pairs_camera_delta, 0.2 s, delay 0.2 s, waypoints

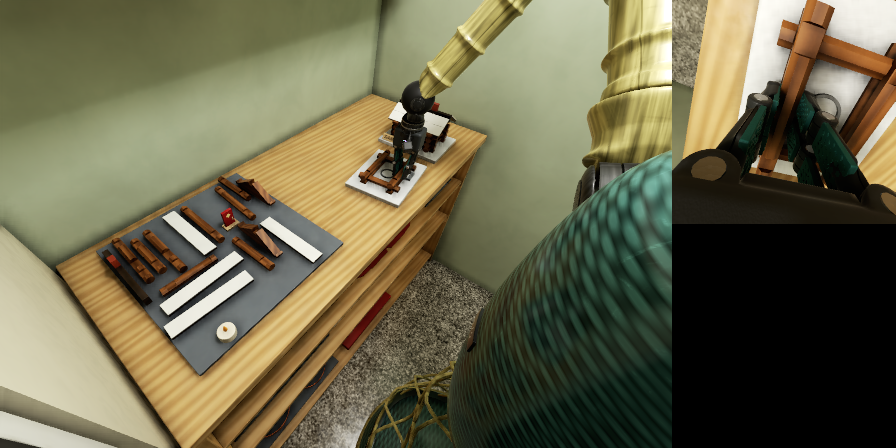R 212 -174 975, -2 69 73, -85 -40 35, 19. Base. Camera 639, 3 -69 -73

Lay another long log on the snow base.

position x=+0 y=+8 z=+8 grip=-8 | base forward=+0 left=+0 turn_left=+0.0
